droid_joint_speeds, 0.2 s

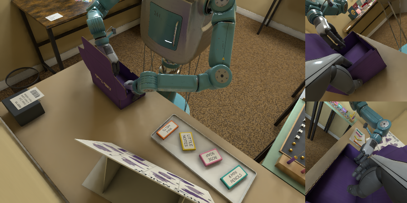R joints 48 30 -52 107 64 -72 -19, 433 -52 89, 0 1 -100, 25 97 1, 26, tips 15 26 124, 21 67 126, 4 67 125. L joints 50 33 -56 90 81 -68 -52, 458 104 34, 0 -1 -100, 2 100 -1, 4, tips 15 -39 122, 21 -57 124, 5 -59 123. Torso joints 312. Base. Camera 924 574 790, -52 -39 -76, -66 74 8

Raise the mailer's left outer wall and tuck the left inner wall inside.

[0.00, 0.00, 0.00, 0.00, 0.00, 0.00, 0.00, 0.73, 0.000, 0.000, 0.000, 0.000, 0.000, 0.000, 0.000, 0.000, 0.000, 0.00, 0.00, 0.00, -0.01, 0.00, 0.00, 0.00, 1.00, 0.000, -0.005, -0.001, -0.001, 0.011, -0.003, 0.000, 0.000, 0.000, 0.000, 0.000, 0.000, 0.00]
